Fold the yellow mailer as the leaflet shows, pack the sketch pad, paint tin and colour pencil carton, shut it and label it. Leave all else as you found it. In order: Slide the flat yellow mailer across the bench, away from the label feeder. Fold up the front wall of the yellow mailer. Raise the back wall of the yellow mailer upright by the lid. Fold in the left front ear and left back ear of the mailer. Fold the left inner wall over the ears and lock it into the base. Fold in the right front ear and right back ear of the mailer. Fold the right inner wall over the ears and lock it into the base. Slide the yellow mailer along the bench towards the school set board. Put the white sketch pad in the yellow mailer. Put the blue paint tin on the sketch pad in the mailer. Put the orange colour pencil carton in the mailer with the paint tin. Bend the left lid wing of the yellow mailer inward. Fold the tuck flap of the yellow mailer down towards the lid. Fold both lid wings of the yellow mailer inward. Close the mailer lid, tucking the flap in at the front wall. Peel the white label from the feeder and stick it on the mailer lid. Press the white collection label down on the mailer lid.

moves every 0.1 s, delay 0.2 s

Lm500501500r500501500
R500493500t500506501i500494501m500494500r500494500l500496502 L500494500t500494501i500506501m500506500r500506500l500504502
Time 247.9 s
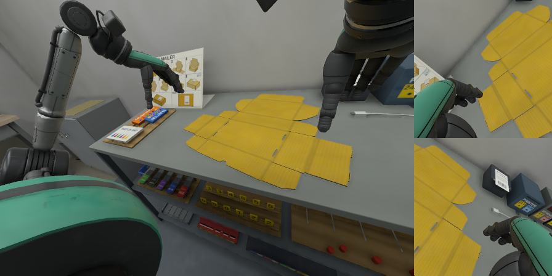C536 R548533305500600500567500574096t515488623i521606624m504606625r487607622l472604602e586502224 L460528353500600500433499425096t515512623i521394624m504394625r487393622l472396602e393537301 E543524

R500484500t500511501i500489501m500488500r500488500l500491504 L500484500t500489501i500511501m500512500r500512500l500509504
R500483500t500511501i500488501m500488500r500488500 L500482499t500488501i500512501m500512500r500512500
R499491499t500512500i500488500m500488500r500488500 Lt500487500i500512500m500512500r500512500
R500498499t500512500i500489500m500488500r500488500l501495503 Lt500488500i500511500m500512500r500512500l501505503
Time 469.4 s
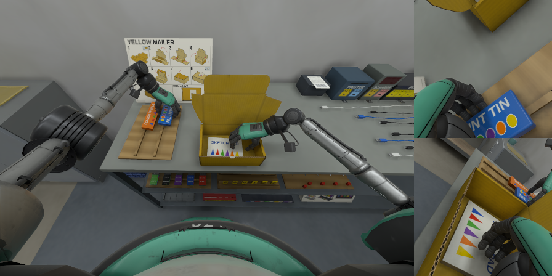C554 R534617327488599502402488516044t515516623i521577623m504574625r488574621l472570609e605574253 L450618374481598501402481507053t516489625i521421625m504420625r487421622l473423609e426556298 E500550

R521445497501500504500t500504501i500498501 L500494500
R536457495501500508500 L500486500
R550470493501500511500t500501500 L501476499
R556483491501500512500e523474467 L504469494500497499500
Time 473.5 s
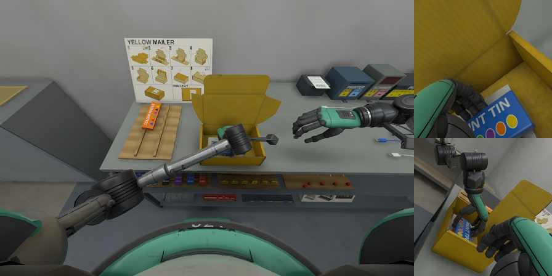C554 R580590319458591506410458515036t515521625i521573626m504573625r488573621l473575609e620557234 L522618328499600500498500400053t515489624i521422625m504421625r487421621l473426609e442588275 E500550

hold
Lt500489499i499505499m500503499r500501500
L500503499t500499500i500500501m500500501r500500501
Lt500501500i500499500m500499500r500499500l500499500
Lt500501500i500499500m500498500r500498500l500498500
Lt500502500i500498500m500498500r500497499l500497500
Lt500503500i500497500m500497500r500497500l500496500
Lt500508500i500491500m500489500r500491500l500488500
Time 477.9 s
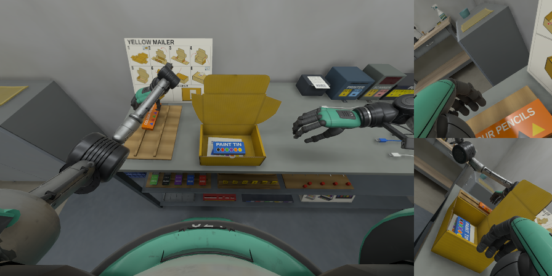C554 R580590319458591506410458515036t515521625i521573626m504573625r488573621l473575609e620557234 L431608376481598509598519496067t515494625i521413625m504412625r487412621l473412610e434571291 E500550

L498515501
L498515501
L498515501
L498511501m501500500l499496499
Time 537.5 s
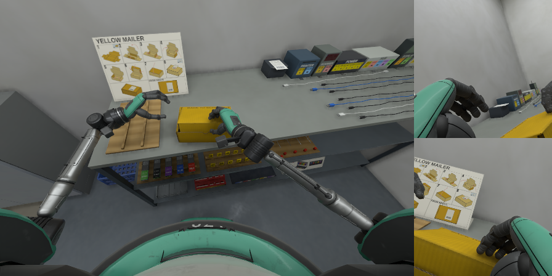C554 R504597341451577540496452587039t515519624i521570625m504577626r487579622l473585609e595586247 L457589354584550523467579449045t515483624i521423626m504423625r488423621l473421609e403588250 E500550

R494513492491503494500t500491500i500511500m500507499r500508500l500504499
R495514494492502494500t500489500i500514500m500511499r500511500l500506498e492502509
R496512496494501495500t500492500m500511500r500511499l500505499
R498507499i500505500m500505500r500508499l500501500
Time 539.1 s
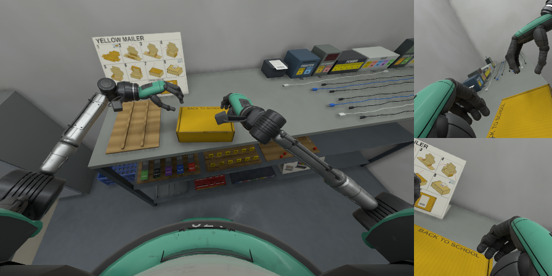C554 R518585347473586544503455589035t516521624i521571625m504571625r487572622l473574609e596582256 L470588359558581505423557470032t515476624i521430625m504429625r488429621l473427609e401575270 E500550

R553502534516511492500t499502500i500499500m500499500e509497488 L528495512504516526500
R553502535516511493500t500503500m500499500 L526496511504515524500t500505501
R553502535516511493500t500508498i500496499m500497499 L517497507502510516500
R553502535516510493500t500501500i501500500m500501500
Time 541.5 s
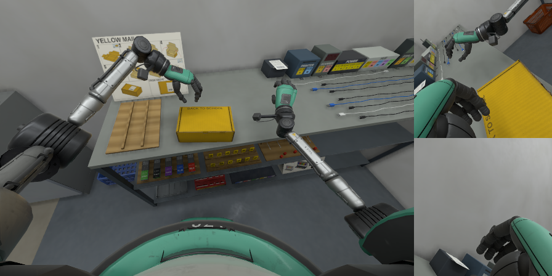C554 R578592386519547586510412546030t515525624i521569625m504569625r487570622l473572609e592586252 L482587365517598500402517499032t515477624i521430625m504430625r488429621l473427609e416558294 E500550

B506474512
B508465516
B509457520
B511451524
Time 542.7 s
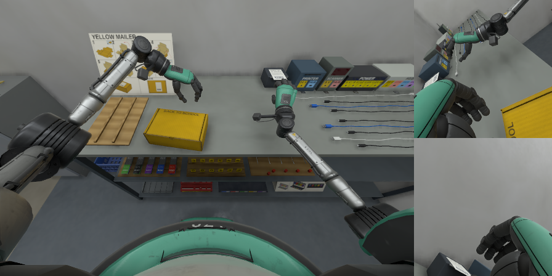C554 R578592386519547586510412546030t515525624i521569625m504569625r487570622l473572609e589586251 L482587365517598500402517499032t515477624i521430625m504430625r488429621l473427609e413558294 E500550

B515432534
B515435532
B514440529
B512446526
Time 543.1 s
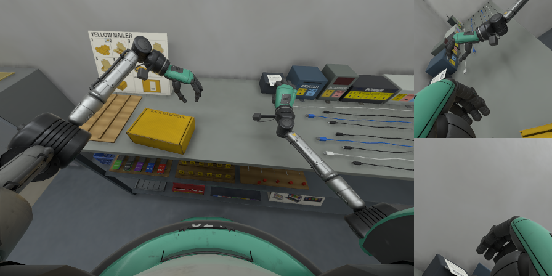C554 R578592386519547586510412546030t515525624i521569625m504569625r487570622l473572609e589586251 L482587365517599500401517499032t515477624i521430625m504430625r488429621l473427609e413558294 E500550

B510453523
B509460520
B507468516
B505476512
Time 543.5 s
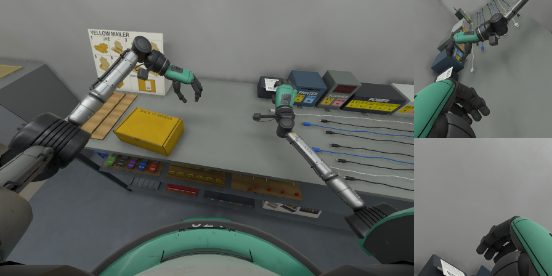C554 R577592386519547586510412546030t515525624i521569625m504569625r487570622l473572609e590586251 L482587365517599500401517499032t515477624i521430625m504430625r488429621l473427609e414558294 E500550

B503485508
R498498499
hold
hold
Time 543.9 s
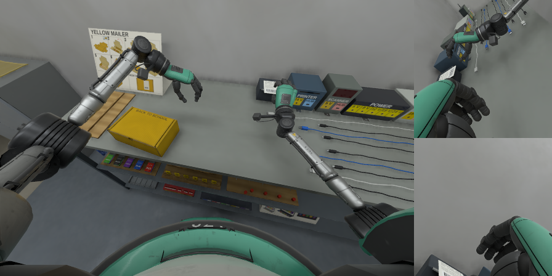C554 R577592386519547586511412546030t515525624i521569625m504569625r487570622l473572609e591586252 L482587365517599500401517499032t515477624i521430625m504430625r488429621l473427609e415558294 E500550

hold
hold
L502500500
hold
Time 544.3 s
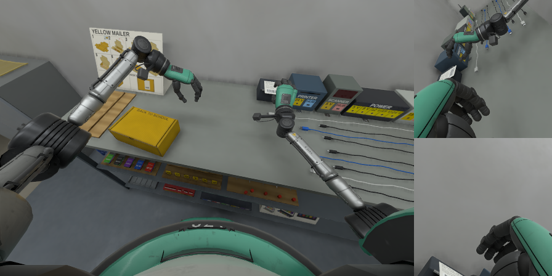C553 R578591386519547586510412546030t515525624i521569625m504569625r487570622l473572609e593586253 L482587365517598500402517499032t515477624i521430625m504430625r488429621l473427609e417558294 E500550

hold
R500501500i500501500r500499500
R502511505r500497500l500498500
R505521511t500506499i500498500m500499500
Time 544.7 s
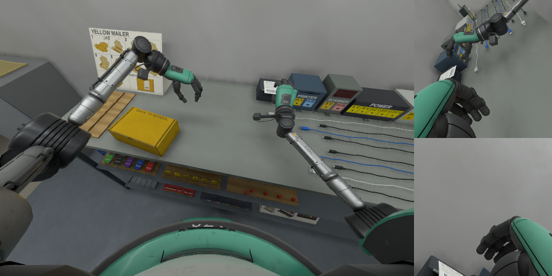C554 R578591386519547586510412546030t515525624i521569625m504569625r487570622l473572609e592586252 L482587365517598500402517499032t515477624i521430625m504430625r488429621l473427609e416558294 E500550

R506527514t500502500i500499500m500498500
R505525514500501500500t500502500m500499500l500499500
R504519514t501508498i500496499m500497499
R504510515t500499500i500501500m500500501
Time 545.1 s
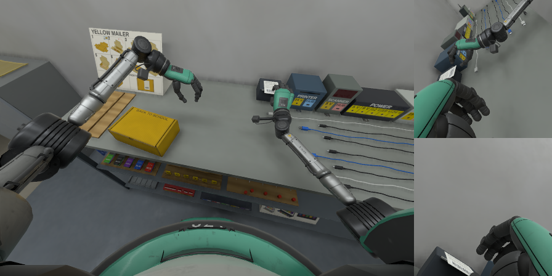C554 R580600390519547586510412546026t515527624i521569625m504568625r488567622l473570609e590587255 L482587365517599500401517499032t515477624i521430625m504430625r488429621l473427609e416558294 E500550

R504504516t500505499i500498500m500498500
R504502517t499495501i500501501m500500501
R504501517t500500501m500499499
R504500515t500496501i500499500m500501500
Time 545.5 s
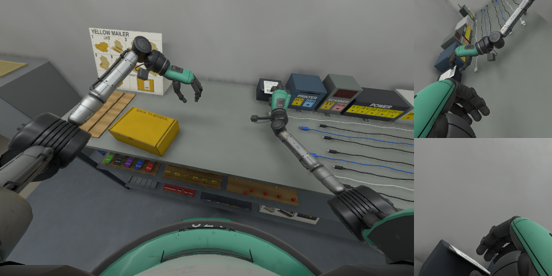C554 R582604397520547586511412545021t516531623i521567625m504567625r488567622l473570609e586586262 L482587365517599500402517499032t515477624i521430625m504430625r488429621l473427609e416558294 E500550

R501500509
Rt500498500
R500499500
hold
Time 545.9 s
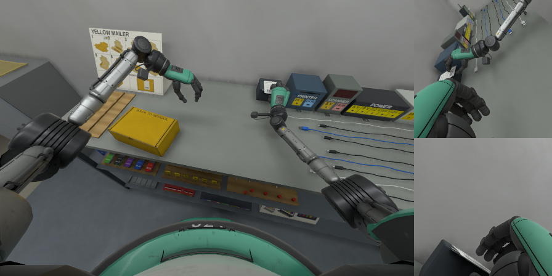C554 R583604402520547586511412545024t515527624i521567625m504567625r488567622l473570609e584583268 L482587365517599500402517499032t515477624i521430625m504430625r488429621l473427609e416558294 E500550

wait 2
R500500500
R501501500
hold
R500500500
hold
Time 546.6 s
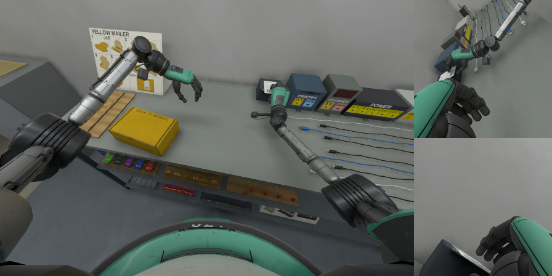C554 R583604402520547586511412545025t515527624i521567625m504567625r488567622l473570609e584583268 L482587365517598500402517499032t515477624i521430625m504430625r488429621l473427609e416558294 E500550

hold
Rt500505500i500496500m500495500r500495500l500495500
hold
Ri500496500m500495500r500494500l500495500
Rt500504500i500496500m500495500r500494500l500495500
Rt500504500i500496500m500495500r500494500l500495500
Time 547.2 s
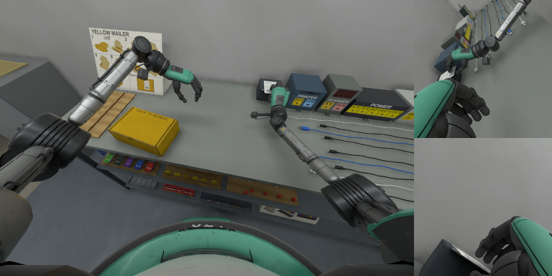C554 R583604402520547586511412545017t515531624i521563625m504563625r488563622l473565609e584583268 L482587365517598500402517499032t515477624i521430625m504430625r488429621l473427609e416558294 E500550

Rt500504500i500496500m500495500r500494500l500494500
Rt500504500i500496500m500495500r500494500l500494500
Rt500504500i500496500m500495500r500495500l500494500
Rt500504500i500496500m500495500l500495500
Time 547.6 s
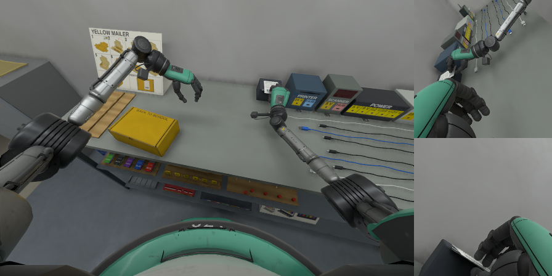C554 R583604402520547586511412545007t515535624i521558625m504557625r487555622l473559609e584583268 L482587365517598500402517499032t515477624i521430625m504430625r488429621l473427609e416558294 E500550

Rt499504500i500495500m500500499r500499499
Rt500506500i500495500m500500499
Rt500505498i500499499m500496498r500498499l500497500
Rt501511495i500496497m500494498
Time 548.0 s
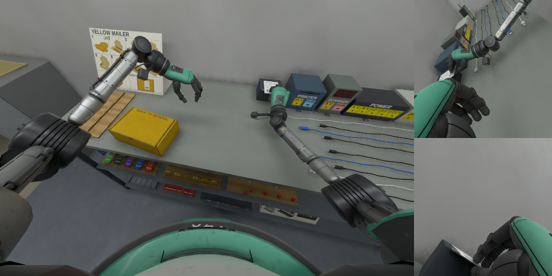C553 R583604402520547586511412545002t515537625i521554626m504555626r487553622l473553610e584583268 L482587365517598500402517499032t515477624i521430625m504430625r488429621l473427609e416558294 E500550

Rt502517493i500492496m501493498
Rr501498499
Rr501497499
Ri499493497m500493497
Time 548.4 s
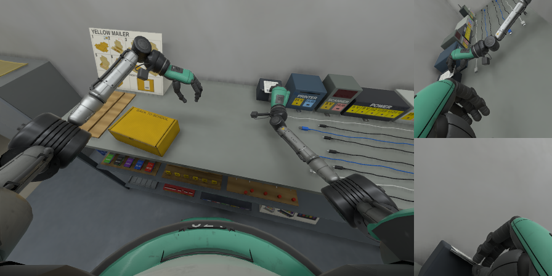C553 R583604402520546586510411545000t515540624i521553625m504554626r487552622l473550610e584583268 L482587365517598500402517499032t515477624i521430625m504430625r488429621l473427609e416558294 E500550

Rr500498499
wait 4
R500497500
R501487500
R501474500
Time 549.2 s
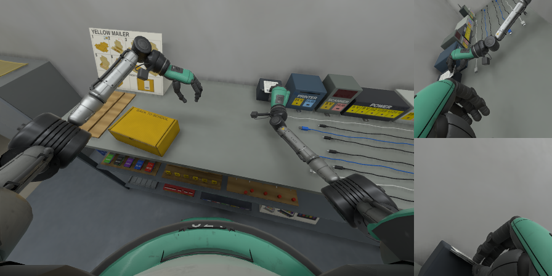C553 R583604402520546586510411545000t515541624i521553625m504554626r487552621l473550610e584583268 L482587365517598500402517499032t515477624i521430625m504430625r488429621l473427609e416558294 E500550

R500461500
R497454498
R494453495500499500500e509497495
R485460490i499492497e511497493
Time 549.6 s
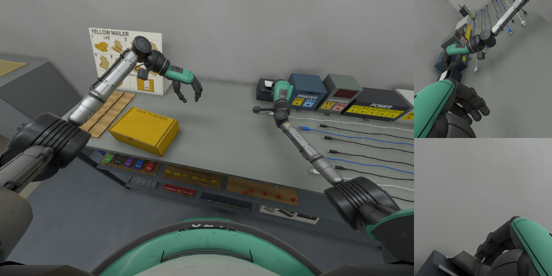C554 R583595402520547586511412546000t516542623i521553625m504552625r488550621l473550610e585584266 L482587365517598500402517499032t515477624i521430625m504430625r488429621l473427609e416558294 E500550

R474473483501498500500e509501490
R462487476501497500500
R456494471502496499500
R452498469502496500500
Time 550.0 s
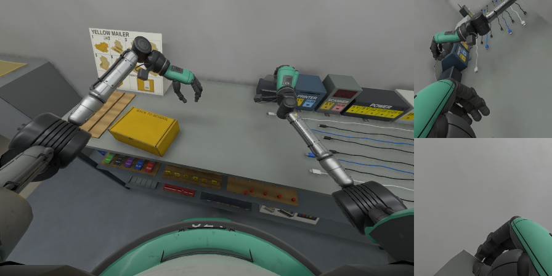C554 R577579398519547586510412546000t516542623i521553625m504552625r488550621l473550610e589583264 L482587365517598500402517499032t515477624i521430625m504430625r488429621l473427609e416558294 E500550

R451501469501496500500
R451500469501496500500e492510487
R451500469502496500500e491509488
R451500469502496500500
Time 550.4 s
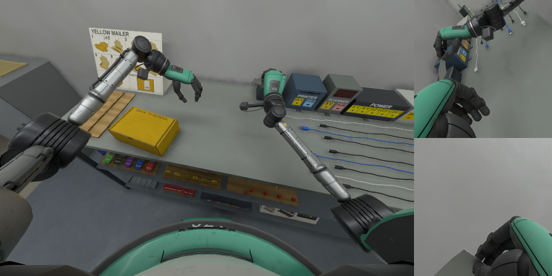C554 R558578386514545588507411544000t516542623i521553625m504552625r488550621l473550610e587588257 L482587365517598500402517499032t515477624i521430625m504430625r488429621l473427609e416558294 E500550

R451500469501496500500
R451500469501496500500
R451500469501496500500
R451500470502496500500e483509492
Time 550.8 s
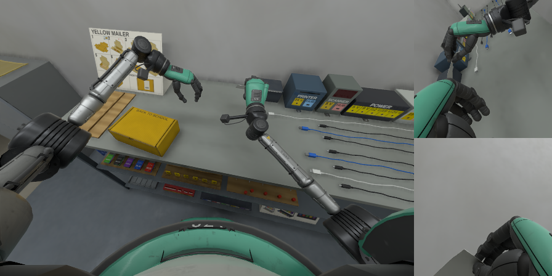C554 R538578374509543590505410543000t516542623i521553625m504552625r488550621l473550610e582592252 L482587365517599500402517499032t515477624i521430625m504430625r488429621l473427609e416558294 E500550

R451500469501496500500e482508494
R451500469501496500500
R451500469501496500500
R461500476501497500500
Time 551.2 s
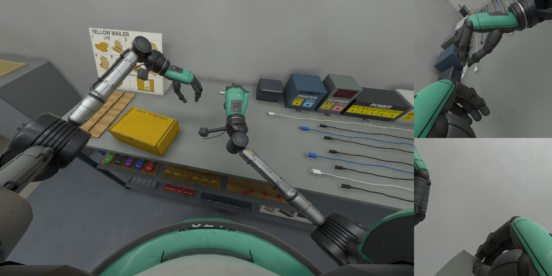C554 R518578362505542591502409542000t516542623i521553625m504552625r488550621l473550610e575596248 L482587365517598500402517499032t515477624i521430625m504430625r488429621l473427609e416558294 E500550

R480499487501498500500
R495500497t501512495i500491496
hold
hold
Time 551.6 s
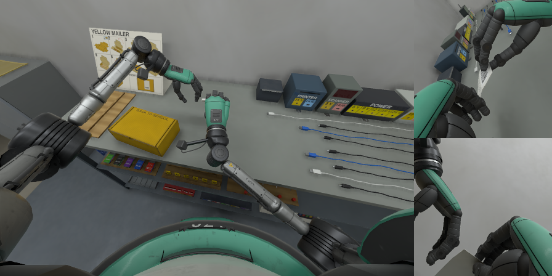C553 R502578352501541591501409541000t516542623i521553625m504552625r488550621l473550610e567599246 L482587365517598500402517499032t515477624i521430625m504430625r488429621l473427609e417558294 E500550

hold
hold
B500501499
B499505497
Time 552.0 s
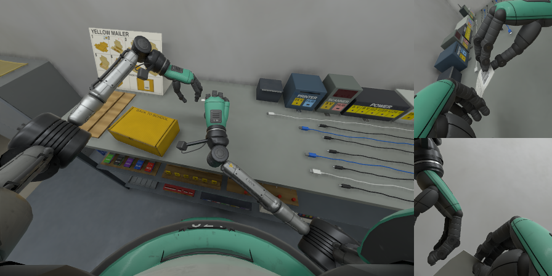C554 R502578352501540591500409540000t516542623i521553624m504552625r488550621l473550610e567599246 L482587365517599500402517499032t515477624i521430625m504430625r488429621l473427609e416558294 E500550

B498511495
B497517492
B496523489
B495529486
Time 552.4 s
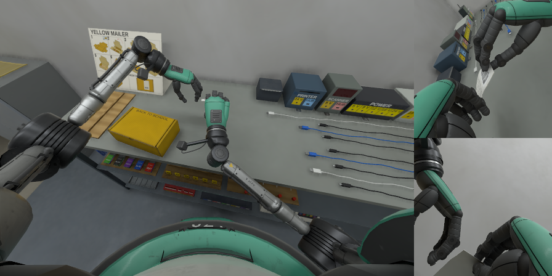C554 R502579352501540591501409540000t516542623i521553624m504552625r488550621l473550610e566599245 L482587365517599500401517499032t515477624i521430625m504430625r488429621l473427609e415558294 E500550

B494535483
B493539481
B492543479
B492547477
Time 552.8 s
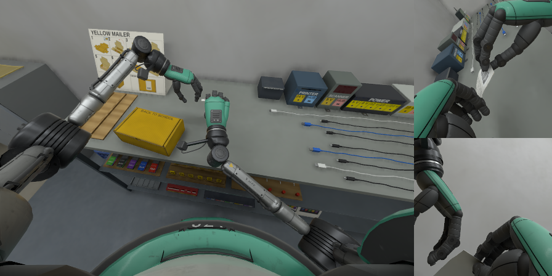C554 R502578352501540591500409540000t516542623i521553624m504552625r488550621l473550610e567599246 L482587365517599500401517499032t515477624i521430625m504430625r488429621l473427609e416558294 E500550

B491551475
B491554473
B491556472
B491558472
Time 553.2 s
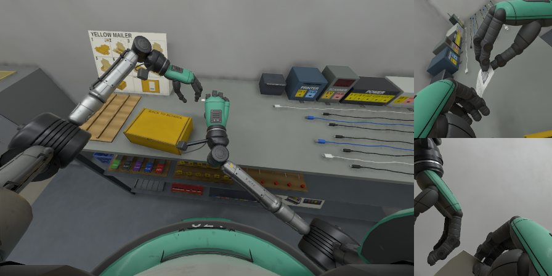C553 R502578353501540591500409540000t516542623i521553624m504552625r488550621l473550610e567599246 L482587365517599500401517499032t515477624i521430625m504430625r488429621l473427609e416558294 E500550

B490559472
B490560471
B490559471
B490558471
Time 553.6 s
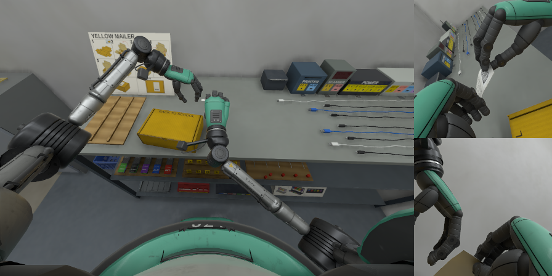C554 R502578352501540591500409540000t516542623i521553624m504552625r488550621l473550610e567599246 L482587365517599500401517499032t515477624i521430625m504430625r488429621l473427609e416558294 E500550

B491556473
B491554473
B492551475
B492548476
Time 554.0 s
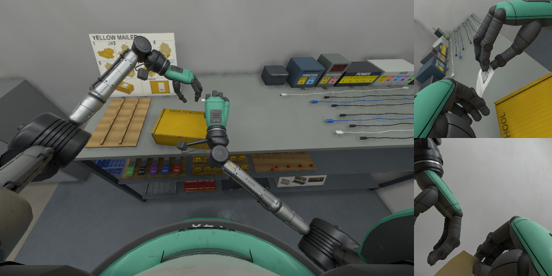C553 R502578353501540592500408540000t516542623i521553624m504552625r488550621l473550610e568599246 L482587365517598500402517499032t515477624i521430625m504430625r488429621l473427609e417558294 E500550

B493544479
B493539481
B494534483
B494529486
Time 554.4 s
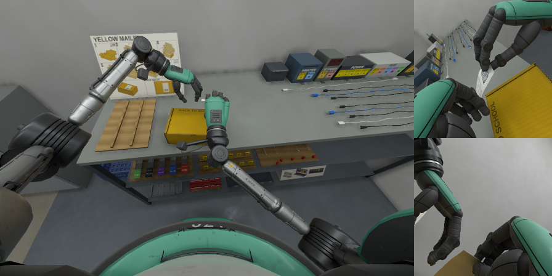C554 R502578353501540591500409540000t516542623i521553624m504552625r488550621l473550610e568599246 L482587365517598500402517499032t515477624i521430625m504430625r488429621l473427609e417558294 E500550

B495524488
B497518491
B498512494
hold
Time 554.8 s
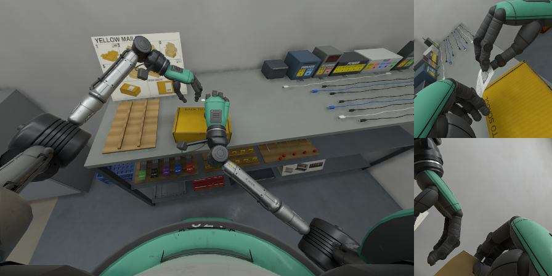C554 R502578352501540591500409540000t516542623i521553624m504552625r488550621l473550610e568599246 L482587365517598500402517499032t515477624i521430625m504430625r488429621l473427609e417558294 E500550

hold
hold
R500511497500498500500
R497521495500496500500
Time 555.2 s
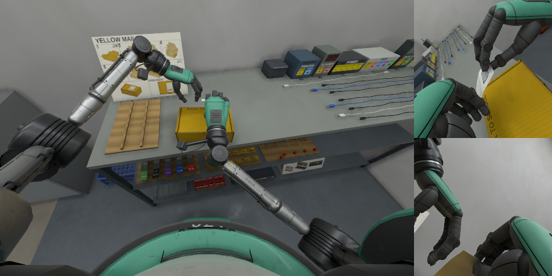C554 R502578352501540591500409540000t516542623i521553624m504552625r488550621l473550610e568599246 L482587365517598500402517499032t515477624i521430625m504430625r488429621l473427609e417558294 E500550

R497525495500496500500
R499520497
R500516495
R500514492 L503501500500500501500
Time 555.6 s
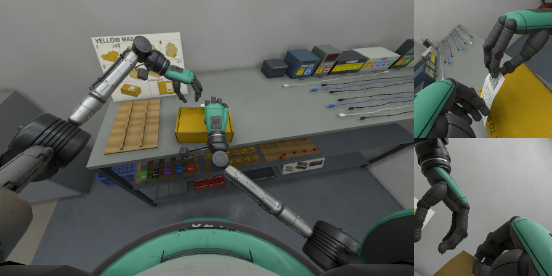C554 R502585351497540591499408540000t516542623i521553624m504552625r488550621l473550610e570599244 L482587365517598500402517499032t515477624i521430625m504430625r488429621l473427609e417558294 E500550

R500514491 L518508499500500505500
R500514491 L535516497500500509500
R501515493 L545521497500500512500
R501514494 L544521498500499512500
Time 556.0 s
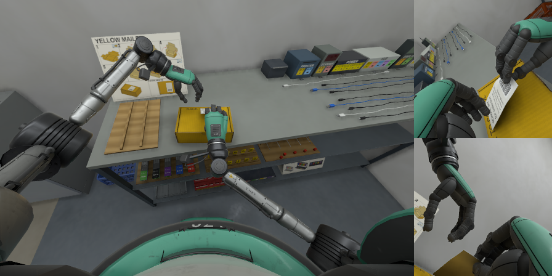C554 R502591349497540592499408540000t516542623i521553624m504552625r488550621l473550610e571599242 L484588365515599500401515499032t515477624i521430625m504430625r488429621l473427609e418558295 E500550

R500509496 L533520498500499509500
L519519498501500505500
L506517500
L501517500
